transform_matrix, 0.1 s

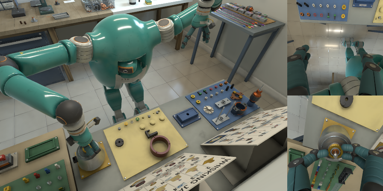R 485 -347 89, 0 -1 -100, 91 42 -1, 28, tips 0 -23 128, 12 22 130, -12 22 130. L 259 314 274, 0 0 -100, 0 -100 0, 126, tips 0 75 145, 12 -74 147, -12 -74 147. Base. Camera 849 -295 709, -61 32 -72, 46 89 1
right matrix: -0.417 0.909 -0.003 0.485 0.909 0.417 -0.006 -0.347 -0.004 -0.005 -1.000 0.089; gripper: 0.028; thumb: 0.000 -0.023 0.128; index: 0.012 0.022 0.130; middle: -0.012 0.022 0.130
left matrix: 1.000 0.001 -0.005 0.259 0.001 -1.000 0.001 0.314 -0.005 -0.001 -1.000 0.274; gripper: 0.126; thumb: 0.000 0.075 0.145; index: 0.012 -0.074 0.147; middle: -0.012 -0.074 0.147
base: 0.000 0.000 0.000

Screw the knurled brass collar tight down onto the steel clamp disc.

right matrix: -0.049 0.999 -0.005 0.485 0.999 0.049 -0.004 -0.347 -0.004 -0.005 -1.000 0.087; gripper: 0.013; thumb: 0.000 -0.016 0.125; index: 0.012 0.015 0.127; middle: -0.012 0.014 0.127
